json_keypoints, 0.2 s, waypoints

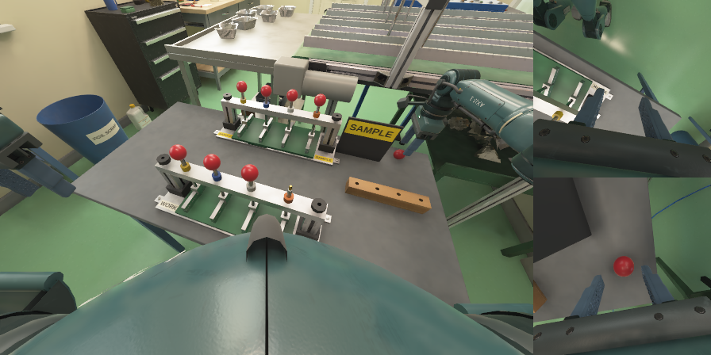R 573 -485 60, -1 0 -100, 94 -34 -1, 58. L 269 356 239, 0 -1 -100, 3 100 -1, 54. Base. Head 0 52. Camera 105 0 473, 62 0 -78, 0 -100 0
{"right": {"points": [574.5, -484.7, 179.9, 536.3, -471.9, 60.3, 609.5, -498.2, 59.4]}, "left": {"points": [268.2, 357.8, 359.4, 269.5, 393.4, 239.0, 267.5, 319.5, 239.8]}, "base": [0.0, 0.0, 0.000], "head": [0.000, 0.900]}

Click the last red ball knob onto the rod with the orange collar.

{"right": {"points": [575.0, -484.6, 178.3, 537.8, -472.2, 58.4, 610.9, -498.7, 58.2]}, "left": {"points": [255.2, 415.4, 355.5, 255.9, 451.9, 235.4, 254.8, 378.1, 235.6]}, "base": [0.1, 0.2, 0.000]}
